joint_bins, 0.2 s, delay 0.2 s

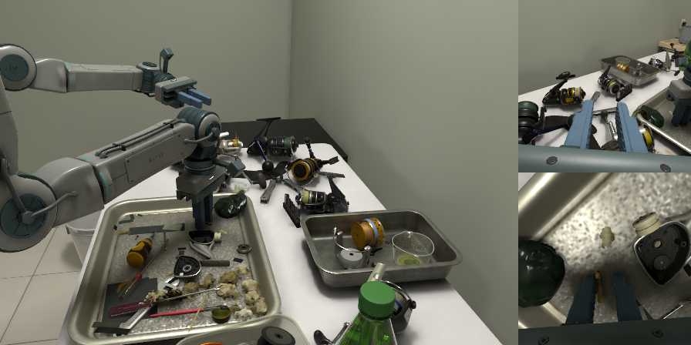R joints -2 5 96 5 -94 80, 437 -274 15, 0 0 -100, -98 -18 0, 19. L joints 34 -9 46 73 -82 81, 664 -73 187, -1 -99 -17, -100 1 0, 24. Torso joints 877. Camera -113 -814 490, 73 53 -43, 58 -81 0

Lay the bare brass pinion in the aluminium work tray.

136 128 136 129 112 129 46 129 128 127 128 128 128 55 128
